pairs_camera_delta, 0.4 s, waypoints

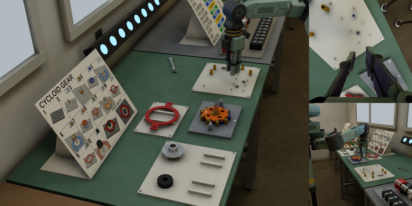R 316 -142 1756, 6 86 51, 56 40 -72, 25. Base. Camera 912, -6 -85 -52

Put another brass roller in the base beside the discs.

position x=+31 y=-63 z=+120 rotation rx=+0.3 ry=-2.3 rz=-1.7 | base forward=+0 left=+0 turn_left=+0.0
